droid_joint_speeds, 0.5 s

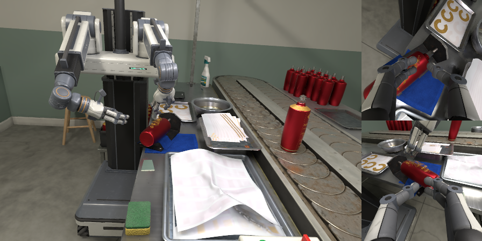R joints -8 63 93 62 -91 -31, 422 99 153, -34 85 -40, 93 38 1, 9, tips 0 -14 146, 12 13 147, -12 13 146. L joints 14 73 14 -4 -109 -73, 312 252 159, -58 -9 -81, -45 86 23, 20, tips 0 19 146, 12 -18 147, -12 -18 146. Torso joints 712. Camera 1325 284 529, -92 5 -38, 3 100 7

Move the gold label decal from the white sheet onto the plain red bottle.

[0.00, 0.00, 0.000, 0.00, 0.00, 0.00, 0.92, 0.000, 0.000, 0.000, 0.000, 0.000, 0.000, 0.000, 0.000, 0.000, -0.20, -0.04, 0.004, -0.15, -0.01, -0.58, 0.84, 0.000, 0.000, 0.000, 0.000, 0.000, 0.000, 0.000, 0.000, 0.000, 0.000]
